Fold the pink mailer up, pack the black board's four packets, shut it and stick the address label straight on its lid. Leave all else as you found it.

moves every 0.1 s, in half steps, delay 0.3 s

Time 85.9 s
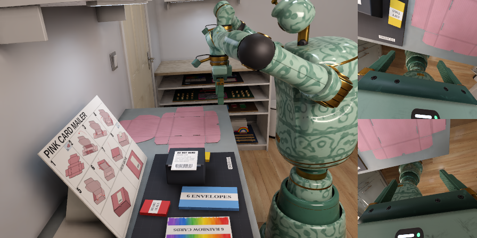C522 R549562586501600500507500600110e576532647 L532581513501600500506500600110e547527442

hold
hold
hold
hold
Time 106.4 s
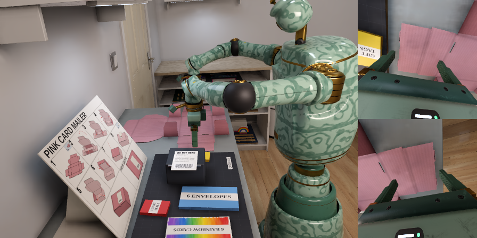C522 R515626616500600494507506600108e575559657 L508627511501600506507494600110e538561444

L501506499
hold
hold
R503504491 L504504507
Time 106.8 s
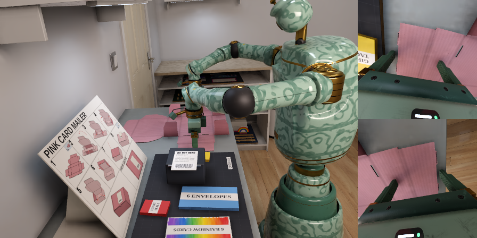C522 R515630616499600495507505600108e574560657 L508631511500600505507495600110e538562445

R501502484 L506502514
R501500482499500499500 L506502517
R500498486 L503500514
R500490489 L503492511
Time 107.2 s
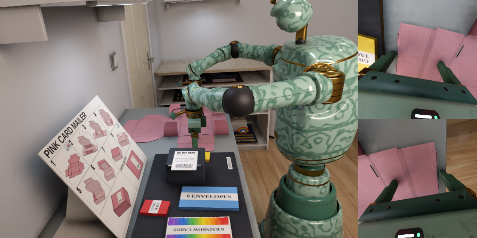C522 R515630616499600496507504600109e574560656 L508631511500600504507496600110e538562446

R500480489 L503480511
R500470486 L504468513
R501462482 L504460516
R500456475 L504458524
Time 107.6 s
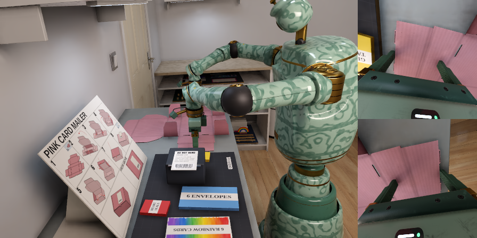C522 R515629615500600497507503600110e573559656 L508630512500600503507497600110e537561447

R498456467 L505456532
R497462458 L507462541
R498470451 L508470549
R498484445493500501500 L508484555507500499500
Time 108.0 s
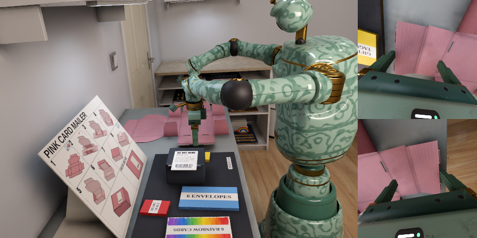C522 R515621612500600497507503600110e572555655 L508622515500600503507497600110e537555449

R497498443490500502500 L508498558510500498500
R497512441 L508510561
R497524441 L509524562
R498536445 L508538558
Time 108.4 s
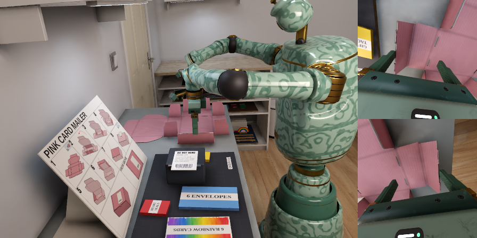C522 R514614602499600497507503600109e568551650 L509615524500600503507497600110e535552458

R498546453 L508550549
R498556465493500499503 L506560537
R498562476 L504564524
R500538480 L502538518
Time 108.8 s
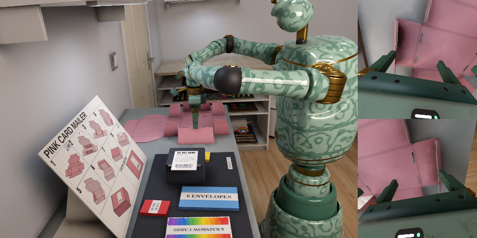C522 R514616590499600496507504600107e561552643 L510616537500600504508496600108e534554469

R503522489 L503522508
R503512494 L503512506
R501502499 L501502501
R503480506 L500478494
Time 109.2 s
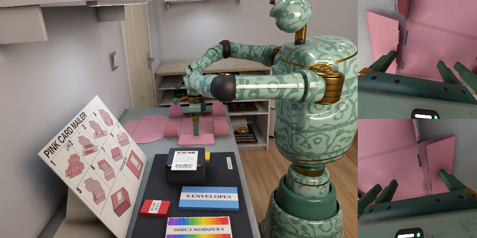C522 R513627585500600494507506600110e559557642 L510627542501600506507494600110e533560472

R503458517 L500456483
R503448531 L500450466
R505452547 L495454451
R505470561 L494472438
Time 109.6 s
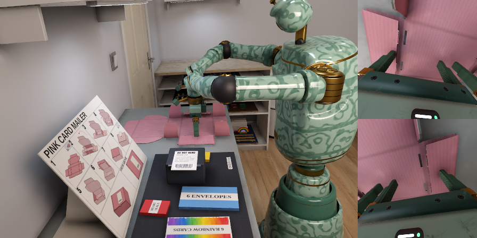C522 R514624586500600494507506600110e560555643 L510625541501600507507493600110e533558470

R505492566 L495494434
R505518547492500500500 L495518453508500500500
R503536523483500500500 L498534479518500498500
R501540504482500502500 L500538497518500498500
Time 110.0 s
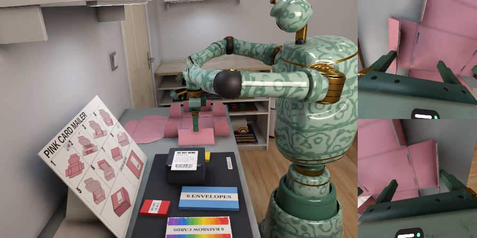C522 R514616597499600493507507600110e568553651 L509617530500600507507493599110e535554457

R500534497484500502500 L500534503514500497500
R501528496 L501528504507500499500
R500522497 L501522504503500500500
R500514497 L503514503
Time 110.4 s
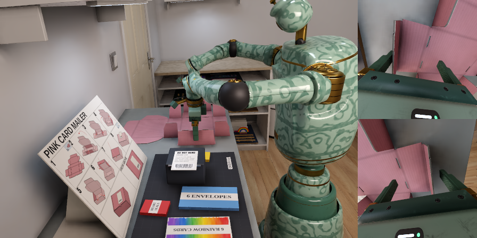C522 R514623602499598482507518598110e572560655 L509624525501598519507481598110e536563449

R501508499 L503510500
R503506500 L500506500
hold
hold
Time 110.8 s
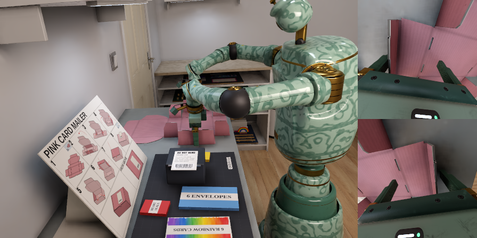C522 R514627601499598480507520598110e571562655 L509628526501598521507479598110e536565449

R501486499 L500486500
R501470499 L500470497
R504472490 L503472491
R505492483 L504492484
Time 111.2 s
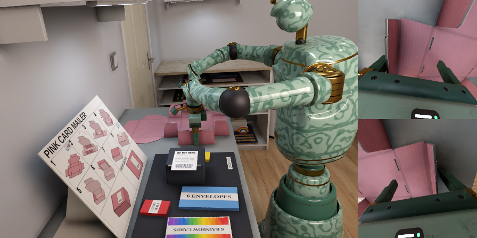C522 R515628601499598481506519598110e571561655 L509628526502598520507480598110e536564450

R503512486 L501512487
R500526494 L499526496
R500526500 L501524501
R501516501e500502500 L501516501
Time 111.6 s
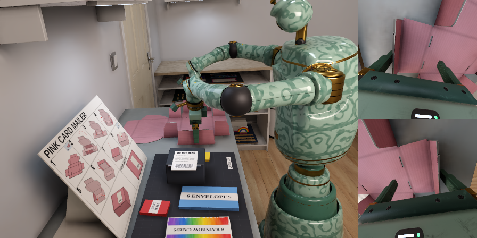C522 R515624599499598480507520598110e571560654 L509625524501598521507479598110e537563447

R503510500e500498500 L501508499
L500510500
hold
hold
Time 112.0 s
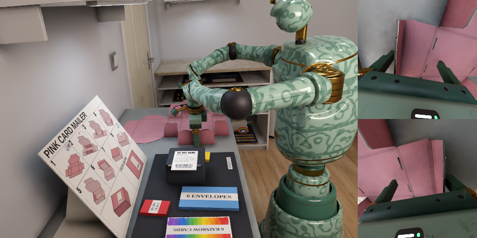C522 R515628599498598480507520598109e570561654 L509628524501598521507479598110e537565447

R500502492 L502504510
R500498483 L503500517
R500496483 L503498520
R500496489 L502498513
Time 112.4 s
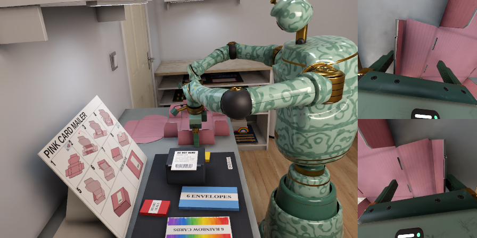C522 R515628599498598481507519598110e570561653 L509628524501598519507481598110e537565448

R500492492496502501500 L501494507506500500500
R501486490493500501500 L503486508508502500500
R501476487489500500500 L503476511511502500500
R500466486484500502500 L503464514516500498500
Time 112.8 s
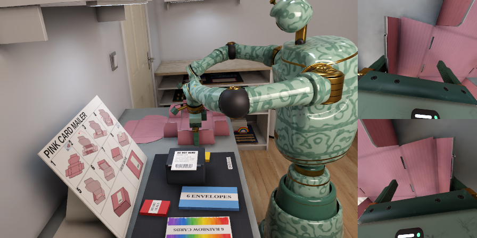C522 R515627596499598481507519598110e569561653 L509628526502598520507480598110e536565450

R500460480480500503500 L506458520518500498500
R500456475479500502500 L507456524521500498500
R500456469479498502500 L507456530523500497500
R500462466479498502500 L507460532520502497500
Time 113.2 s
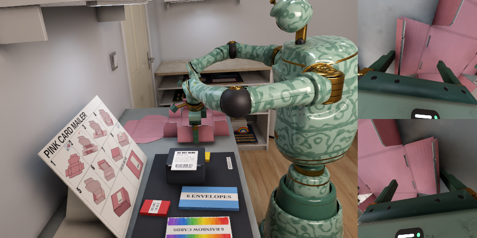C522 R515622596498597474507526596110e572559655 L509623527502596526507474596110e537563447

R498468465482500502500 L507466535517502497500
R500472469486500500500 L505470530514500497500
R501478504 L503476491
R500476542497498500500 L505474455500502500500
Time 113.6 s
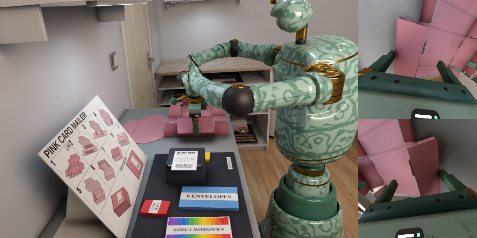C522 R514612591497593464507537593110e572558655 L510613531502593537507463593110e538561446

R488444541516490501500 L526446456484508504500
R469422517530480504494 L551424483469520509487
R453444491531456508500 L572448518470544513500
R443480472524434510493 L587486543476568516484
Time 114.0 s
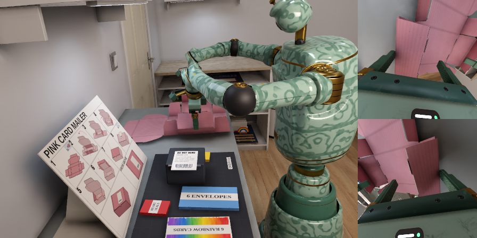C522 R514606595498592462506538592110e573555655 L511607527503593538508462592110e540556442

R442502462519424513500 L588506556482580516500
R443510461514422514494 L587512560485582516485
R450518462513422513500 L576524569486582514500
R457530464514422511500 L556538580487580513494e487532610
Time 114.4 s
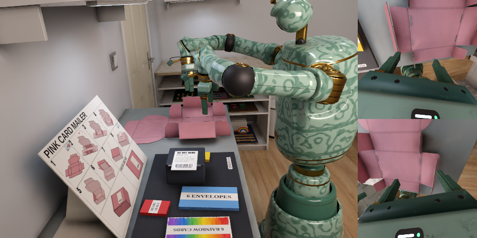C522 R503597592501598481468519593097e559550641 L527598533503598518547483587083e537547455

R467544468514422511500e468530452 L533552592490576510500
R476558468513420510507e477538461 L518562599490574510500
R484574470511424508500 L511566595493568510500
R491584475510434507511 L509570585494560509504
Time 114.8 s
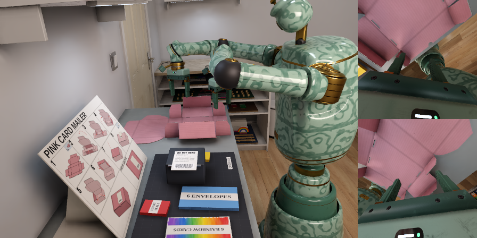C522 R493602584501600492420505560091e550555628 L541605550500600506590497544062e534552479

R496582484506458506500 L503570554497538506500
R499572493503482503500 L499566524500516503500
R500550497 L497552506
R501534499 L500536500
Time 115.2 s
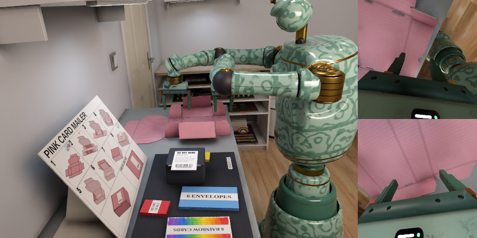C522 R489619578497600500401497511109e547567622 L543620570496600500600504496066e538566499

R503524500 L501522499
R503518500 L500514500
R500512500
R500512500 L499506499
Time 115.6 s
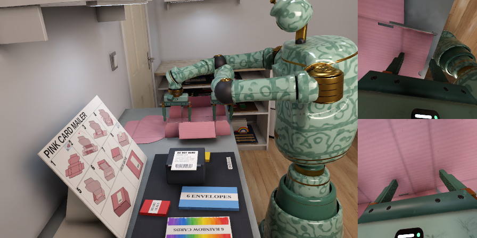C522 R489629578497600500400497507109e547572622 L543631571495600500600505492066e538572500

hold
hold
R500514500 L492506503500498503500
R500516500 L483504506500496503500
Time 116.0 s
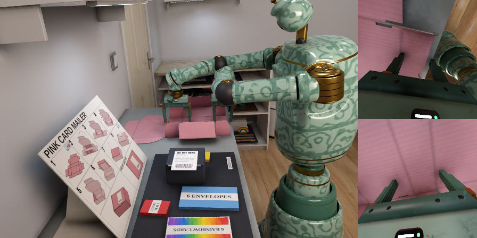C522 R489630578498600500400498507109e547572621 L543631571496600500600504492066e538573500

L479504507
L477502506
L483496503
L490486502
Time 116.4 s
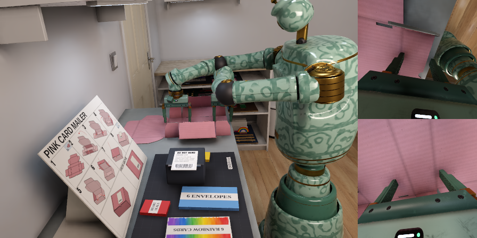C522 R489630578498600500400498507108e547572621 L541631571496600500600504493066e539573500

L487474502
L484468502
L479464502
L475462500501498501500e496484496
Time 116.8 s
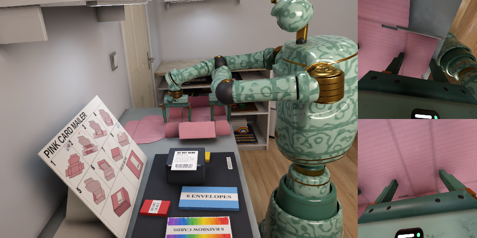C522 R489630578498600500400498507108e547572621 L540629572496600500600504493067e539571501

L466464500510498501500
L460470503518498501500
L463478503523500500500
L463486503523500500500
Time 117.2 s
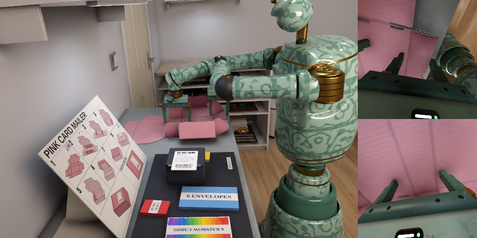C522 R489630578498600500400498507108e547573621 L537622572496600501600504494066e537568499

L462496502521500498500
L467506502520500497500
L482520502520500497500
L496534501518500496500
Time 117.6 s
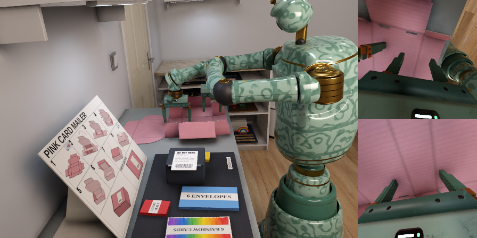C522 R489630578499600500400499507108e547573621 L528618572496598518600505495066e535572491

L499544501510502493500
L499548501503502491500
L497540503498504490500
R500512500 L497526503500504489500
